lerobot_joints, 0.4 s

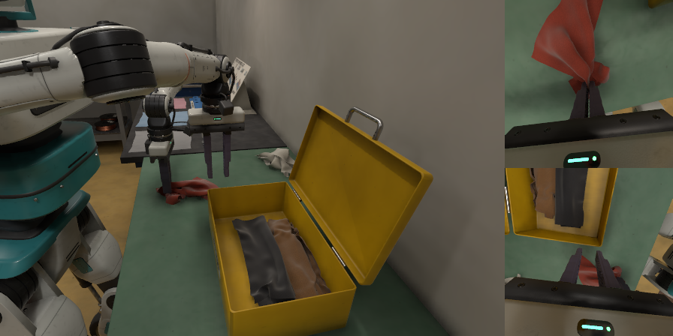R joints 102 -2 -103 76 105 -80 -28, 447 73 147, 0 0 -100, -97 -23 0, 31. L joints 74 52 -98 138 68 -84 -87, 277 175 31, 0 0 -100, 9 -100 0, 4. Torso joints 363. Base. Camera 521 -600 511, 2 89 -46, 100 -1 3
{"right_j1.pos": 102.5, "right_j2.pos": -2.2, "right_j3.pos": -102.8, "right_j4.pos": 75.9, "right_j5.pos": 105.4, "right_j6.pos": -80.4, "right_j7.pos": -27.6, "right_grip.pos": 24, "left_j1.pos": 74.1, "left_j2.pos": 51.8, "left_j3.pos": -97.9, "left_j4.pos": 138.0, "left_j5.pos": 68.1, "left_j6.pos": -83.9, "left_j7.pos": -86.9, "left_grip.pos": 3, "t1.pos": 363.5, "forward.pos": 0.0, "left.pos": 0.0, "turn_left.pos": 0.0}

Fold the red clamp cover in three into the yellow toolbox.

{"right_j1.pos": 102.5, "right_j2.pos": -2.2, "right_j3.pos": -102.8, "right_j4.pos": 75.9, "right_j5.pos": 105.4, "right_j6.pos": -80.4, "right_j7.pos": -27.6, "right_grip.pos": 24, "left_j1.pos": 74.1, "left_j2.pos": 51.7, "left_j3.pos": -97.8, "left_j4.pos": 138.0, "left_j5.pos": 68.2, "left_j6.pos": -84.0, "left_j7.pos": -86.9, "left_grip.pos": 15, "t1.pos": 363.4, "forward.pos": 0.0, "left.pos": 0.0, "turn_left.pos": 0.0}
